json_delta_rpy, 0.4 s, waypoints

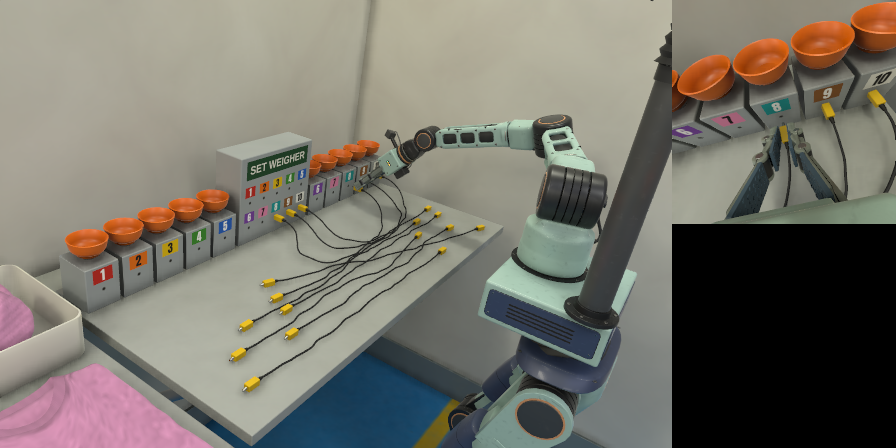R 696 -363 889, 70 1 -71, 0 -100 -1, 13. Camera -142 1078 1518, 49 -76 -42, -81 -58 11

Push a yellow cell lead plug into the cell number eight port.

{"arm": {"position": {"x": 20.6, "y": 0.8, "z": -1.7}, "rotation": {"roll": -0.2, "pitch": 0.5, "yaw": 0.0}, "grip": 0.00}}
